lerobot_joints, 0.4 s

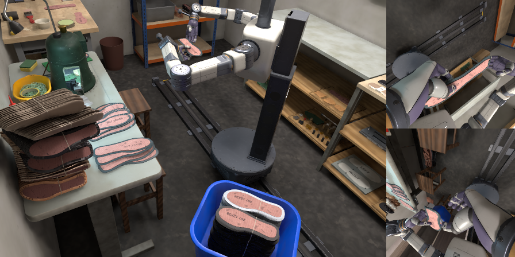R joints 75 49 -72 86 -48 80 -84, 525 -112 917, -39 92 2, 12 7 -99, 47, tips 15 15 125, 21 78 125, 4 78 125, -13 78 122, -27 80 109. L joints 79 56 -81 110 -49 60 -78, 444 57 919, -38 -93 2, -20 10 97, 0, tips 16 -39 124, 21 -55 125, 4 -52 125, -13 -48 121, -27 -50 109. Torso joints 539. Base. Camera -236 1547 1706, 29 -70 -65, -90 -43 6
{"right_j1.pos": 75.5, "right_j2.pos": 49.0, "right_j3.pos": -71.9, "right_j4.pos": 85.8, "right_j5.pos": -48.1, "right_j6.pos": 79.7, "right_j7.pos": -84.4, "right_grip.pos": 49, "right_thumb_x.pos": 15.4, "right_thumb_y.pos": 15.2, "right_thumb_z.pos": 124.8, "right_index_x.pos": 20.7, "right_index_y.pos": 77.7, "right_index_z.pos": 125.4, "right_middle_x.pos": 4.3, "right_middle_y.pos": 77.7, "right_middle_z.pos": 125.1, "right_ring_x.pos": -12.9, "right_ring_y.pos": 77.7, "right_ring_z.pos": 121.5, "right_little_x.pos": -27.3, "right_little_y.pos": 80.1, "right_little_z.pos": 109.0, "left_j1.pos": 79.1, "left_j2.pos": 56.3, "left_j3.pos": -80.5, "left_j4.pos": 109.7, "left_j5.pos": -49.2, "left_j6.pos": 59.6, "left_j7.pos": -78.1, "left_grip.pos": 0, "left_thumb_x.pos": 15.5, "left_thumb_y.pos": -38.9, "left_thumb_z.pos": 124.2, "left_index_x.pos": 20.6, "left_index_y.pos": -54.5, "left_index_z.pos": 124.7, "left_middle_x.pos": 3.9, "left_middle_y.pos": -51.7, "left_middle_z.pos": 125.3, "left_ring_x.pos": -12.7, "left_ring_y.pos": -48.1, "left_ring_z.pos": 121.3, "left_little_x.pos": -27.5, "left_little_y.pos": -50.0, "left_little_z.pos": 109.0, "t1.pos": 538.6, "forward.pos": 0.0, "left.pos": 0.0, "turn_left.pos": 0.0}

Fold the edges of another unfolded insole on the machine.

{"right_j1.pos": 75.4, "right_j2.pos": 49.0, "right_j3.pos": -71.9, "right_j4.pos": 85.8, "right_j5.pos": -48.1, "right_j6.pos": 79.7, "right_j7.pos": -84.4, "right_grip.pos": 49, "right_thumb_x.pos": 15.5, "right_thumb_y.pos": 15.3, "right_thumb_z.pos": 124.8, "right_index_x.pos": 20.6, "right_index_y.pos": 78.3, "right_index_z.pos": 125.5, "right_middle_x.pos": 4.3, "right_middle_y.pos": 77.7, "right_middle_z.pos": 125.1, "right_ring_x.pos": -12.8, "right_ring_y.pos": 78.5, "right_ring_z.pos": 121.4, "right_little_x.pos": -27.1, "right_little_y.pos": 80.7, "right_little_z.pos": 108.9, "left_j1.pos": 79.1, "left_j2.pos": 55.7, "left_j3.pos": -80.5, "left_j4.pos": 109.3, "left_j5.pos": -49.1, "left_j6.pos": 60.0, "left_j7.pos": -78.4, "left_grip.pos": 0, "left_thumb_x.pos": 14.6, "left_thumb_y.pos": -50.0, "left_thumb_z.pos": 120.3, "left_index_x.pos": 20.4, "left_index_y.pos": -47.0, "left_index_z.pos": 122.1, "left_middle_x.pos": 4.1, "left_middle_y.pos": -49.2, "left_middle_z.pos": 124.0, "left_ring_x.pos": -12.3, "left_ring_y.pos": -46.6, "left_ring_z.pos": 120.6, "left_little_x.pos": -27.4, "left_little_y.pos": -49.9, "left_little_z.pos": 109.0, "t1.pos": 538.6, "forward.pos": 0.0, "left.pos": 0.0, "turn_left.pos": 0.0}
